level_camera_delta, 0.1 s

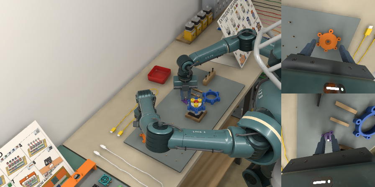R 102 1154 1206, 0 100 -1, 100 0 -6, 20. L -80 1144 993, 0 100 0, -74 0 67, 78. Base. Camera 1193, -7 68 73, 99 10 0

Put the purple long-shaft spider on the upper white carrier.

R500504500 L500500500500500500500
